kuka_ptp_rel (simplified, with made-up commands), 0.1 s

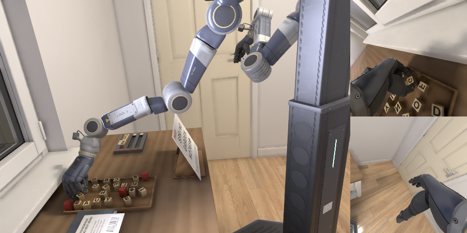R joints -66 50 71 128 -37 -98 -36, 422 -165 335, 0 0 -100, 100 0 0, 96, tips 15 -12 123, 21 106 124, 4 106 125, -13 107 122, -28 104 102. L joints 56 38 23 37 -49 -50 62, 240 734 31, 0 0 -100, 44 -90 0, 12, tips 15 -28 124, 15 -66 126, 7 -44 67, -10 -40 60, -21 -39 54. Torso joints 687. Base. Camera -587 724 550, 85 -40 -34, -46 -88 -10

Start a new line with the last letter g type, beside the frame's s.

L: PTP_REL {A1 -0.19, A2 -1.29, A3 0.25, A4 3.07, A5 2.82, A6 0.59, A7 -5.41}
L: GRIP(12.8)
L: SET_middle({middle_x 0.0, middle_y 1.3, middle_z 2.3})
